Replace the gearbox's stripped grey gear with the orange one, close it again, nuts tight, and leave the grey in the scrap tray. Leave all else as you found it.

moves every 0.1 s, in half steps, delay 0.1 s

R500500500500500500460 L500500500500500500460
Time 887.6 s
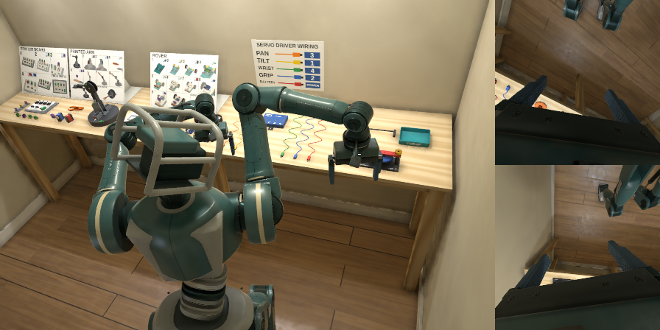C541 R549690440500600499400500500110e482635475 L441712512501600500400501501110e368669496

R497508483492506506460 L497502500500506500460
R492522456479516516460 L490504499500516500460
R484532427465528525460 L484506499500526500460
R475532402456536532460e577540529 L480508498500534500460
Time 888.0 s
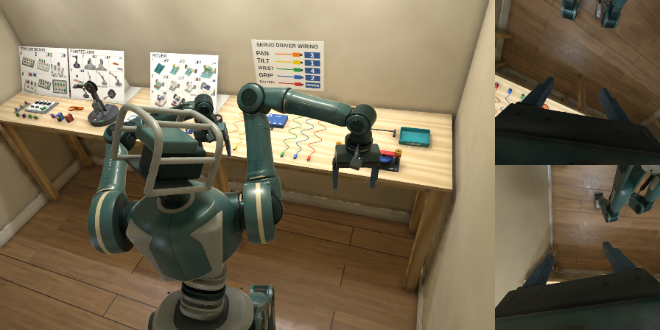C541 R547694432489598486401491512082e489639479 L439712512501600500401501511078e366670496

R457520379447546538460e594550526 L474512498499544501464
R440504363440558540500e612562518 L469512498499550501500
R419482362437572540500e623570507 L466514498500556500500
R402460371439580536500e630568485 L465514497500560500500
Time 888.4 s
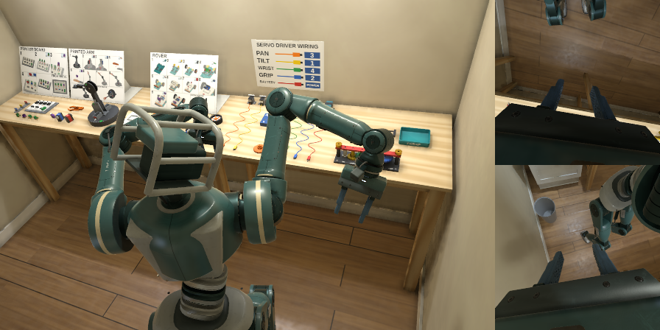C541 R536695405453579461420479556046e511650482 L433715512501600500411501545042e360673496

R387440393441586527500e625562467 L463514495500562500500
R378426417444590518500e620554449 L465514497500560500500
R377416449442592511500e611552435 L463516498499560501500
R383408478441590504500e600546424 L465516497499560501500
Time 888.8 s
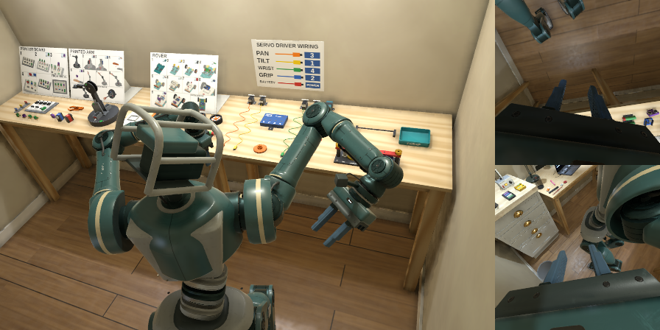C541 R514682388424558472465498594042e530659476 L426718511501600500434501575042e354675496

R398400508435586502500e586546421 L465514497500560500500
R413394533429580499500e572542422 L465514497500560500500
R432388563421574496500e555540433 L463514498500562500500
R450386588414564495500e540536449 L463516498499562501500
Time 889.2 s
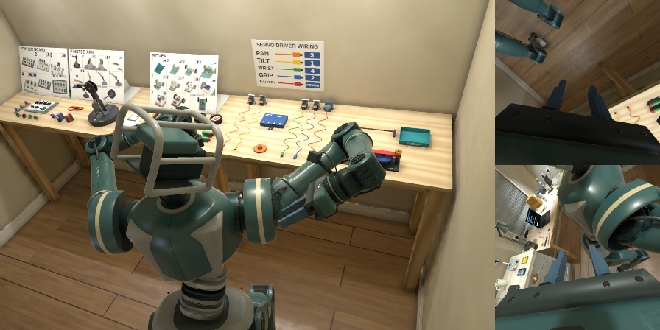C541 R494661391414552496522544587042e549668460 L419721510500600500472500596042e347679494

R462396613411554495500e523528470 L463516498499560501500
R469410631411544492500e508520494 L466514498500560500500
R467432640412532488500e493512519 L466514498500558500500
R457452644413522484500e480506542 L466514498500556500500
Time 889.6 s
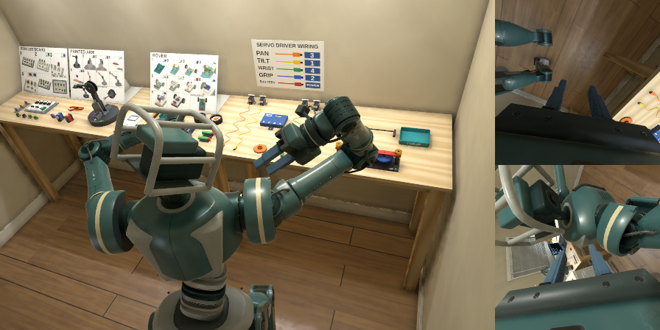C541 R485640418417555490551582525042e554674455 L410724509500600500521500598042e339683492

R440476642417516477500e465496560 L466514498500556500500
R420498634421512470500e450488573 L467514497500554500500
R400520617425510462500e437488581 L467514497500554500500
R387538602431508457500 L469512498500554500500
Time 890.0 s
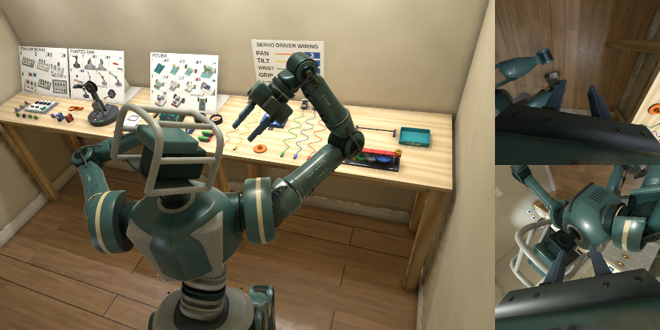C541 R473637443425558468565573479042e547673465 L404727509500600500553500585042e334685489

R378554585438510452500 L469512498500554500500
R372566574443512449500 L469512498499554501500
R375576571448520448500 L467514497499554501500
R380584574453528445500 L467514497500554500500
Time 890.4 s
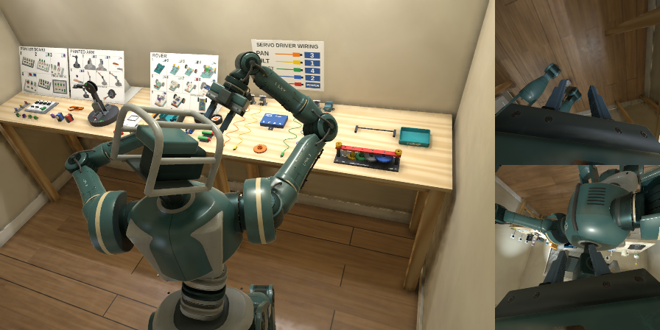C541 R445651463445562444581524446042e526670483 L397730508500600500584500554042e327689485

R392592582459536444500 L470514497500554500500
R403600593466544449500 L470512497500554500500e475504482
R422608605473548453500 L470512499500550500500e473502479
R436612613479550455500 L472512498500548500500e474500481
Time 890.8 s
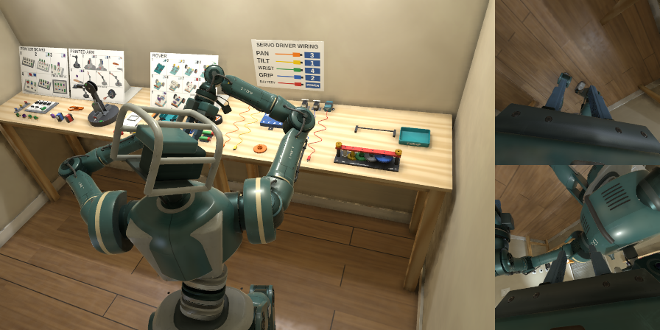C541 R427669479452565442566483427042e515670489 L391732508500600500597500523042e323690482

R449618617486550457500 L472512498500546500500e475504479
R462622618495550456500 L474510498500546500500e481508482
R475628617505546457500 L474510498500544500500e481508482
R485632615510544457500 L474510498500544500500
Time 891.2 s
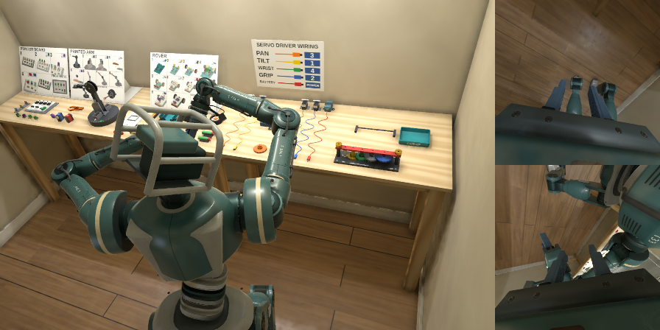C541 R417697507456577454524461411042e503673494 L385735507500600500599500486042e317691477

R493636612517538456500 L474510498500542500500
R499634609524534454500 L474510498500544500500
R504624603531526452500 L474510498500542500500
R508608596536520454500 L476510496500540500500
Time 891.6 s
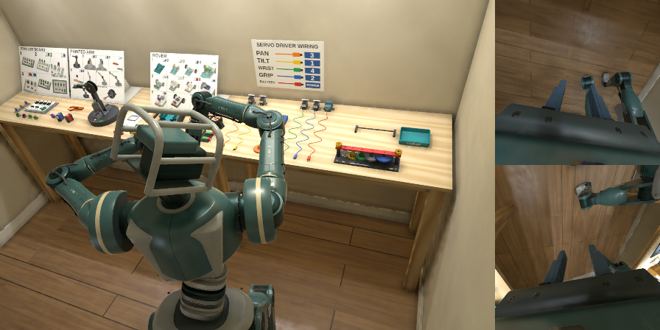C541 R417721527472592472493469405042e493675496 L380737507500600501591500460042e314692474

R509586583537512458500 L480510498500536500500
R509564572536506465500 L482508499500532500500
R506538549526502475500 L487504499500522500500
R502516524514502488500 L494502500
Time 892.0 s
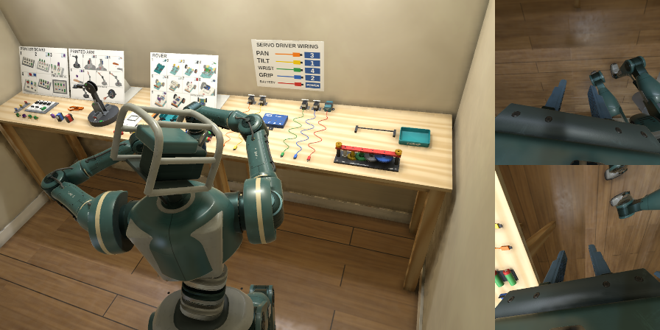C541 R419738544499600498480498402042e477677496 L376739506500600501578500437042e310693470

hold
hold
hold
hold
R497500500
